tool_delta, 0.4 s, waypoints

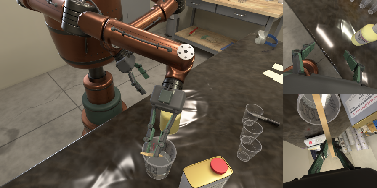R 26 470 303, -33 54 -77, 91 -3 -42, 19. L 11 572 733, 57 81 -8, -14 0 -99, 116. Camera 673, -1 66 76, 100 1 0

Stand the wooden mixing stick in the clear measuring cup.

R539499520499500500481 L500500500
